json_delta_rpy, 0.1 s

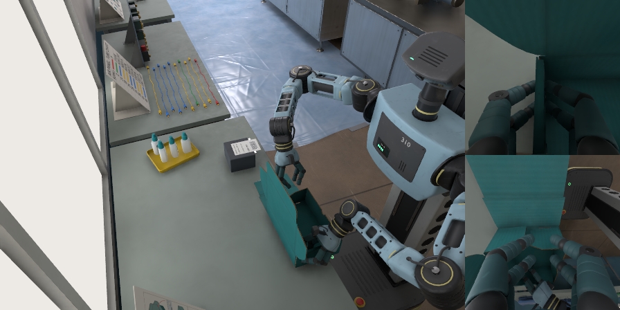R 386 -157 878, -6 39 -92, -100 -2 5, 22, tips 19 -19 131, 19 19 131, -19 20 132, -19 -19 131. L 456 113 812, 68 4 -73, -1 -100 -7, 3, tips 19 8 127, 19 -11 128, -19 -9 128, -19 10 128. Base. Camera 805 597 1820, -19 -71 -68, -95 31 -6

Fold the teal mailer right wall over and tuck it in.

{"right": {"position": {"x": -8.5, "y": -21.7, "z": -8.1}, "rotation": {"roll": 5.4, "pitch": -1.9, "yaw": -1.4}}, "left": {"grip": 0.00}}
